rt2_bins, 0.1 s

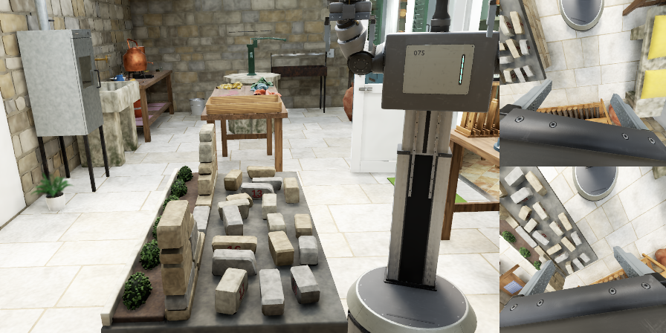R 469 -262 638, 0 0 -100, 0 100 0, 110. L 544 143 672, 0 0 -100, 0 100 0, 110. Base. Camera 1738 -106 702, -89 -33 -32, -34 94 -3

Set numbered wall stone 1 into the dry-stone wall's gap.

0 128 127 128 128 128 128 0 128 128 128 128 128 128 0 131 128 127
